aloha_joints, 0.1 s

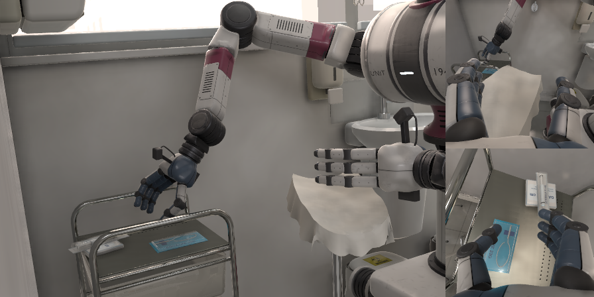R joints 136 34 21 102 31 27 4, 721 -309 764, 64 0 -76, 27 -94 23, 64, tips 0 -42 145, 23 40 146, 0 40 146, -23 40 147. L joints 120 63 42 128 39 -32 -69, 446 70 899, 9 -99 -7, -100 -8 -6, 126, tips 0 76 145, 23 -74 147, 0 -74 147, -23 -74 147. Torso joints 110. Camera 998 715 1092, -41 -90 -18, -90 42 -8
[2.097, 1.094, 0.725, 2.240, 0.675, -0.557, -1.210, 1.00, 0.000, 0.076, 0.145, 0.023, -0.074, 0.147, 0.000, -0.074, 0.147, -0.023, -0.074, 0.147, 2.368, 0.590, 0.372, 1.774, 0.535, 0.467, 0.071, 0.51, 0.000, -0.042, 0.145, 0.023, 0.040, 0.146, 0.000, 0.040, 0.146, -0.023, 0.040, 0.147, 0.110]

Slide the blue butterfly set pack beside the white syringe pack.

[2.098, 1.094, 0.726, 2.242, 0.676, -0.555, -1.211, 1.00, 0.000, 0.076, 0.145, 0.023, -0.074, 0.147, 0.000, -0.074, 0.147, -0.023, -0.074, 0.147, 2.346, 0.614, 0.408, 1.847, 0.515, 0.565, 0.126, 0.51, 0.000, -0.042, 0.145, 0.023, 0.040, 0.146, 0.000, 0.040, 0.146, -0.023, 0.041, 0.146, 0.110]
